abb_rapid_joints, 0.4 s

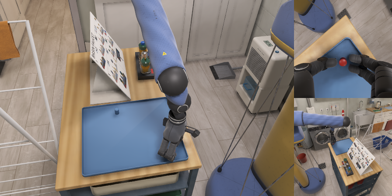R joints 81 22 -118 109 -63 -17 135, 588 -37 12, 0 0 -100, 78 63 0, 30, tips 0 -27 159, 15 25 160, -15 26 161. Torso joints 917. Camera 881 475 837, -24 -68 -69, -94 34 0
MoveAbsJ [81.4,22.1,-117.6,108.6,-62.9,-17.3,135.2], vmax, fine, tool0;
g_MoveTo 29.8;
Set_thumb [0.0,-26.8,159.0];
Set_index [15.2,25.4,160.3];
Set_middle [-15.2,25.7,160.6];
Set_torso [917.0];

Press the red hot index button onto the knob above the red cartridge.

g_MoveTo 14.7;
Set_thumb [0.0,-19.8,159.0];
Set_index [15.2,17.2,160.3];
Set_middle [-15.2,16.6,160.6];
